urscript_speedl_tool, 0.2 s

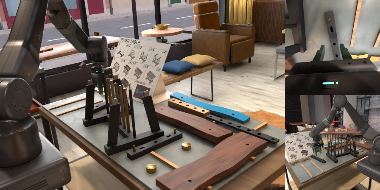R -213 447 1271, 1 100 -4, -67 4 74, 48. Base. Camera 532, -3 35 94, 100 8 0

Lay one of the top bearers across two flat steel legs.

speedl(in_tool([-0.036, 0.017, 0.071, -0.14, -0.09, -0.32]), a=5)
rq_move(144)
set_base([0.000, 0.000, 0.00])
